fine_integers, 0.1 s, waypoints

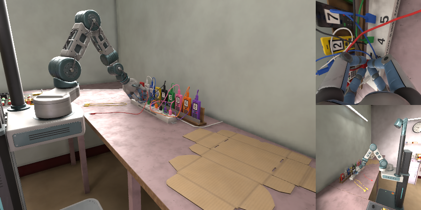R 599 214 60, 65 2 -76, -58 67 -47, 10, tips 0 -20 155, 9 0 152, 0 9 152, -20 0 156. Base. Camera -42 -921 416, 54 79 -30, 83 -56 1
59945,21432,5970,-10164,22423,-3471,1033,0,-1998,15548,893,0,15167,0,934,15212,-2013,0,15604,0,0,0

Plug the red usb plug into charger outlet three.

59934,19990,5970,-10152,22430,-3470,0,0,-534,14847,-588,0,14180,0,-551,14300,420,0,14267,11,0,-9
